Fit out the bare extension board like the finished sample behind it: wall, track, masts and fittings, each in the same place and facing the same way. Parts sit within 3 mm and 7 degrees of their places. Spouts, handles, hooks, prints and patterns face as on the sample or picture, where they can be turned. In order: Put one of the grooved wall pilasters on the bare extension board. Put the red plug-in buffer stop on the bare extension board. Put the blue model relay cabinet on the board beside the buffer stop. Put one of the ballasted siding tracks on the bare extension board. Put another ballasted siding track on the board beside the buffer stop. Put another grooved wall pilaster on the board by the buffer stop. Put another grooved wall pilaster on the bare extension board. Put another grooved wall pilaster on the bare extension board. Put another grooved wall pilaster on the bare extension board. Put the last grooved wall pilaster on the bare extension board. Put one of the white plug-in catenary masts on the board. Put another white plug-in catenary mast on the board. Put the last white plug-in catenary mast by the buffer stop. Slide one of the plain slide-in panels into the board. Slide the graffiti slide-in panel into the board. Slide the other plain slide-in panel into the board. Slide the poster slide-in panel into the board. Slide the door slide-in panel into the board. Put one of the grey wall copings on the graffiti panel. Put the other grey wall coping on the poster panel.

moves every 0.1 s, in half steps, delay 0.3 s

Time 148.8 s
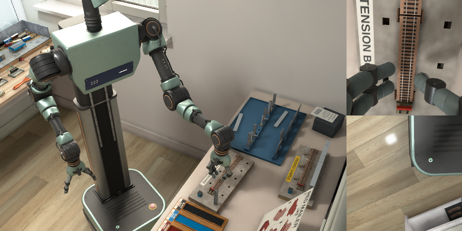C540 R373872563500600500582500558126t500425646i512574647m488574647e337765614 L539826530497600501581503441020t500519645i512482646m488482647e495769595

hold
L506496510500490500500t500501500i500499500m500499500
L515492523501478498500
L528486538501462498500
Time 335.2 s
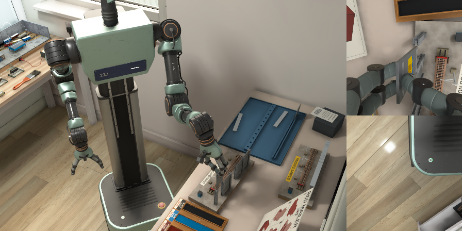C540 R378872587500600500594500533126t500425646i512574647m488574647e357765647 L535795506529595486427531561000t500504643i512488648m488489648e496770584

hold
L499502502
L500506500
L498506499499500497500
L498502499
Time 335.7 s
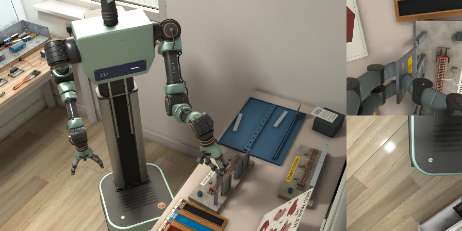C540 R378872588500600500594500533126t500425646i512574647m488574647e357765647 L535794506529595486428531562000t500504643i512488648m488489648e496770584

L497502501500500500500
L499502502499500502500
L502504505496500503500
L504506506494500504500
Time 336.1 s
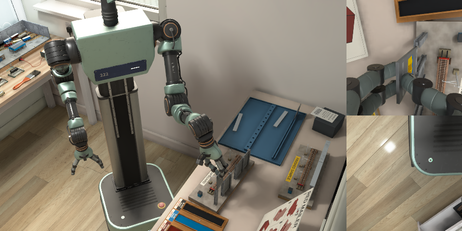C540 R378872587500600500594500533126t500425646i512574647m488574647e357765647 L535796505530594486428532562000t500504643i512488648m488489648e495770584

L504506509493500505500
L504506509493500505500
L502504505
hold
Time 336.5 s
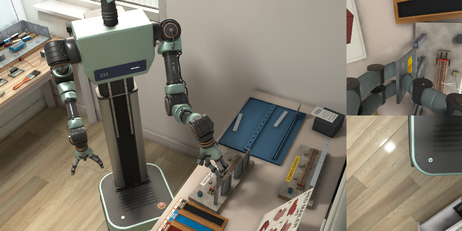C540 R378872587500600500594500533126t500425646i512574647m488574647e357765647 L535797505528595484428532561000t500504643i512488648m488489648e496771585

L499498502
hold
L501500503
L502510505497500501500
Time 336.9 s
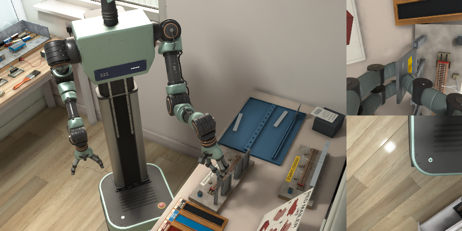C540 R378872587500600500594500533126t500425646i512574647m488574647e357765647 L535798506526595481427532560000t500504643i512488648m488489648e497772587

L502520505496500503500
L502532505
L501540503
L499546502
